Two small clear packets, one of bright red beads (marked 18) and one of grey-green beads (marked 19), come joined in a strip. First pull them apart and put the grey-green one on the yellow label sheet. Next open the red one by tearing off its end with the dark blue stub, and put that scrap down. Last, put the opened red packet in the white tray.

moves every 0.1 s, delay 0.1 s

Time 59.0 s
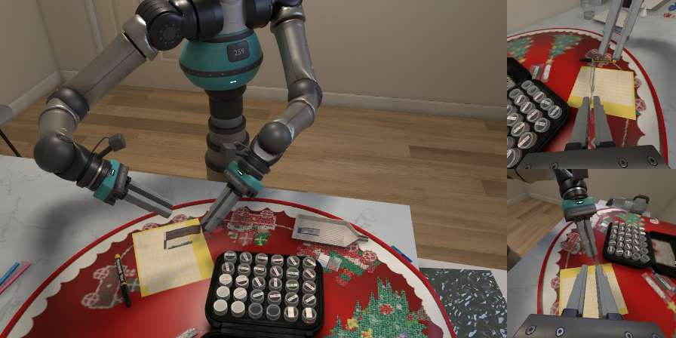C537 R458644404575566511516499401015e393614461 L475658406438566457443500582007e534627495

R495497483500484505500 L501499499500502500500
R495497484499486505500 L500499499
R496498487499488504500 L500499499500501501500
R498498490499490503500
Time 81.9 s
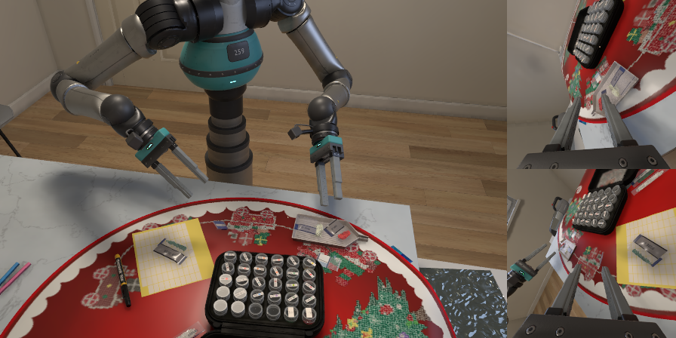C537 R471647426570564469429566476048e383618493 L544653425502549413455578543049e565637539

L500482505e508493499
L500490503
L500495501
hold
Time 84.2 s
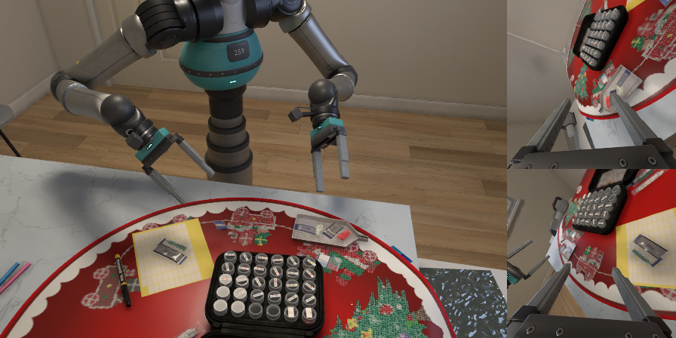C537 R471647426570564469429566476079e383618493 L544646427502549413455578543080e568635539

done
